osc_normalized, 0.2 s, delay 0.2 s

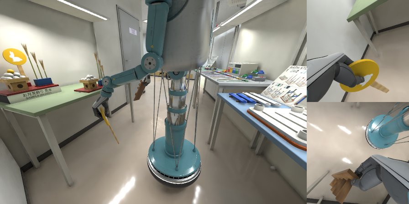R 449 -283 785, 77 -30 -57, -51 26 -82, 7, tips 15 34 124, 20 56 125, 6 57 125. L 381 334 699, -10 -16 -98, -62 -76 19, 3, tips 15 -37 124, 20 -55 126, 4 -56 125. Base. Camera -194 753 1036, 43 -83 -37, -89 -45 -1

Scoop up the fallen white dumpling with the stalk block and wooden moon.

[0.000, 0.000, 0.000, 0.000, 0.000, 0.000, 1.00, 0.000, 0.000, 0.000, 0.005, 0.015, 0.012, 0.000, 0.000, 0.000, 0.000, 0.000, 0.000, 0.000, 0.000, 0.000, 1.00, 0.000, 0.000, 0.000, 0.000, 0.000, 0.000, 0.000, 0.000, 0.000, 0.112, -0.048, -0.203]
